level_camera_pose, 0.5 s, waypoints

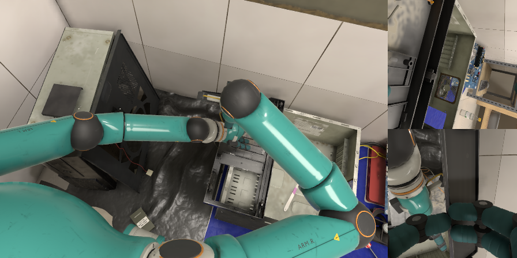R 97 667 368, 5 90 44, 16 -44 88, 0, tips 0 -10 131, 12 5 130, -12 5 130. L 213 859 363, 88 47 12, 46 -88 7, 126, tips 0 75 145, 12 -74 146, -12 -74 146. Camera 1163, 0 91 41, 100 0 0
R524667342505590544516456588000t500500500i500500500m500500500 L553715341588547512546412507126t500500500i500500500m500500500

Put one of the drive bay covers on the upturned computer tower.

R482663366495591540492459591000t500505497i500496498m500497498 Li500499500m500500499
